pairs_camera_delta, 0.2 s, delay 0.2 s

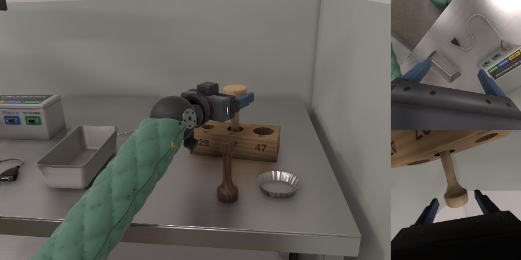R 83 -81 839, 60 -29 74, -80 -20 57, 84. L -411 -159 736, 4 93 38, -44 -32 84, 110. Camera 396, -4 -93 -38

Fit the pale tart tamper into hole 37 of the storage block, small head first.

R: position x=-26 y=-44 z=-52 rotation rx=+0.1 ry=+0.0 rz=-0.1 | L: position x=+0 y=+0 z=+0 rotation rx=+0.1 ry=+0.0 rz=+0.0
